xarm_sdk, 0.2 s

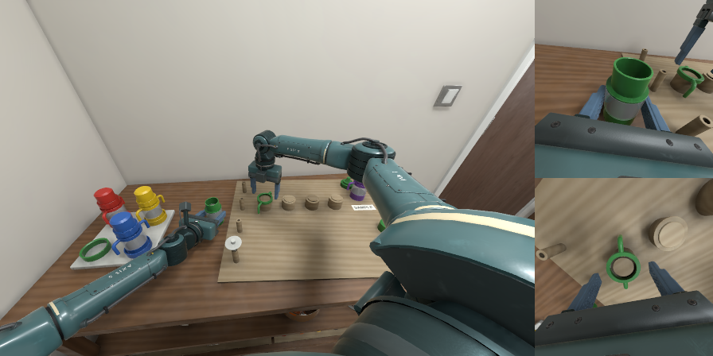R 548 -349 903, 0 1 -100, -83 -55 0, 82. L 596 -159 863, 63 -71 -31, -75 -66 -1, 57. Base. Head -35 34. Camera 102 -51 1331, 68 -47 -56, -57 -82 0
right.set_servo_cartesian([547.7, -349.2, 902.5, -179.7, 0.3, -56.4])
right.set_gripper_position(630)
left.set_servo_cartesian([595.9, -159.2, 863.3, -177.2, -72.2, -51.4])
left.set_gripper_position(442)
base.move(0.0, 0.0, 0.0)
head.move(-34.8, 33.9)

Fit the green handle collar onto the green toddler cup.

right.set_servo_cartesian([548.3, -348.3, 896.5, -179.7, 0.3, -56.4])
left.set_servo_cartesian([595.9, -159.3, 863.3, -177.3, -72.2, -51.3])
left.set_gripper_position(368)
head.move(-34.7, 33.9)
